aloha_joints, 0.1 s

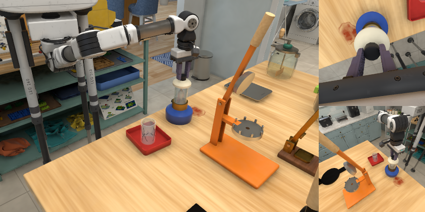R joints -8 116 -88 74 -65 98 79, 620 428 1114, 0 0 -100, 10 -100 0, 30. Torso joints 628. Camera 1431 -127 1565, -74 41 -53, 46 89 4
[-0.137, 2.028, -1.535, 1.296, -1.135, 1.719, 1.376, 0.27, 0.628]

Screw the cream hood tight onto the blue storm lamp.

[-0.135, 2.027, -1.539, 1.297, -1.127, 1.713, 1.775, 0.00, 0.628]
